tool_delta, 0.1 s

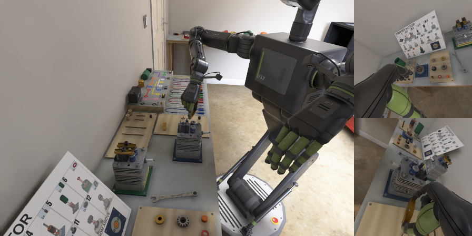R 86 533 833, 1 100 0, -42 1 -91, 38, tips 15 12 124, 15 84 126, 6 45 63, -10 43 56, -22 42 51. L 260 312 330, 0 100 0, 90 0 43, 96, tips 15 12 123, 21 -106 124, 4 -106 125, -13 -107 122, -28 -104 102. Base. Camera 652, 1 56 83, 100 -2 0

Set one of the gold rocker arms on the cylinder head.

R508536471499500533485t501510499i501489500m500500500r500500500l500500500 L500500500500500500500 B500500500
